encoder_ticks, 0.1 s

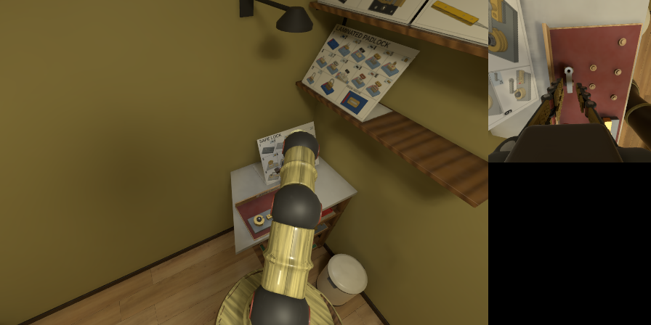R joints 64 55 28 55 0 43 50, 352 -649 81, 0 1 -100, -92 40 0, 28. Torso joints 410. Base. Camera 28 117 1085, 45 -54 -71, -77 -64 0
2773,2669,2362,2677,2052,2534,2612,28,410,0,0,2048

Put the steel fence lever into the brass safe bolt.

2774,2675,2363,2674,2050,2524,2613,28,410,0,0,2048
